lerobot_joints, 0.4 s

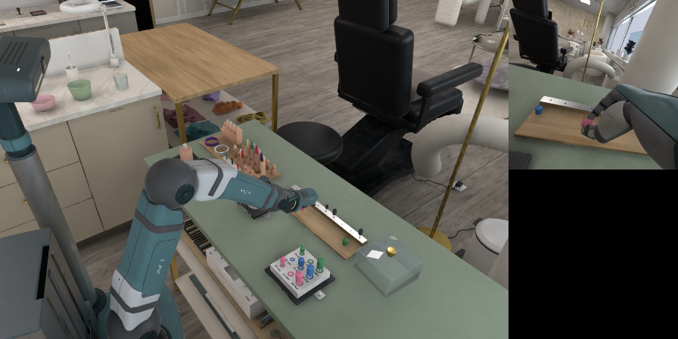R joints -25 19 113 -5 34, 599 285 48, 16 44 -88, 99 -4 16, 4, tips 15 33 124, 16 60 125, 6 44 69. Torso joints 476. Camera 160 -538 870, 26 76 -59, 94 -33 -1
{"j1.pos": -24.9, "j2.pos": 19.4, "j3.pos": 112.7, "j4.pos": -4.6, "j5.pos": 34.1, "grip.pos": 4, "thumb_x.pos": 15.0, "thumb_y.pos": 32.8, "thumb_z.pos": 124.5, "index_x.pos": 15.5, "index_y.pos": 60.0, "index_z.pos": 125.4, "middle_x.pos": 6.4, "middle_y.pos": 43.9, "middle_z.pos": 69.0, "t1.pos": 476.2}

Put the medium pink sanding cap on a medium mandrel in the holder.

{"j1.pos": -23.8, "j2.pos": 18.7, "j3.pos": 112.8, "j4.pos": -5.4, "j5.pos": 16.3, "grip.pos": 0, "thumb_x.pos": 16.0, "thumb_y.pos": 37.8, "thumb_z.pos": 123.5, "index_x.pos": 16.5, "index_y.pos": 56.0, "index_z.pos": 124.0, "middle_x.pos": 6.3, "middle_y.pos": 43.9, "middle_z.pos": 68.0, "t1.pos": 476.2}
